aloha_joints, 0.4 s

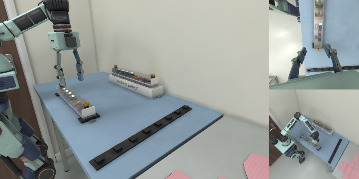R joints 1 65 -91 108 66 83 147, 279 -378 179, 0 1 -100, 96 27 0, 70. Torso joints 410. Base. Camera 97 -1054 355, 56 75 -34, 79 -61 -4
[0.010, 1.131, -1.584, 1.892, 1.146, 1.453, 2.564, 0.51, 0.410, 0.000, 0.000, 0.000]

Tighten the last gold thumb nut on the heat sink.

done
